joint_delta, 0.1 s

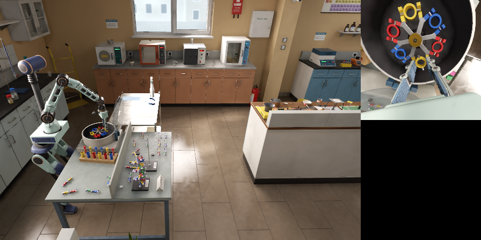R joints -19 26 -2 111 1 42 -17, 464 136 170, 1 0 -100, -55 83 0, 33. Torso joints 340. Base. Camera 1115 -1753 1351, 4 86 -51, 100 -4 1

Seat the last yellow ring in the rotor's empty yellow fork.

R501515501503501482501494 B500500500
